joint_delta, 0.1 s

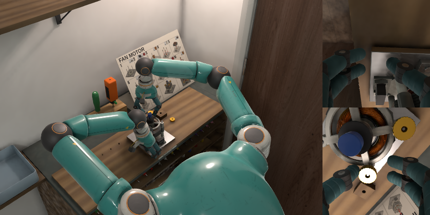R joints 120 51 -69 85 99 -101 13, 553 -98 132, -1 -1 -100, 66 75 -1, 35, tips 0 -30 147, 12 22 147, -12 22 147. L joints 131 50 -94 117 -84 57 105, 424 -30 42, 8 -27 -96, 98 19 3, 26, tips 0 22 145, 12 -21 146, -12 -22 146. Torso joints 369. Base. Camera -371 440 1046, 64 -42 -64, -56 -83 -1

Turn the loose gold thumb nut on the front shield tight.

R488541514575512503536491t500509499i500499500m500499499 L487493495491507497491504t500504502i500501500m500500500 B500500500
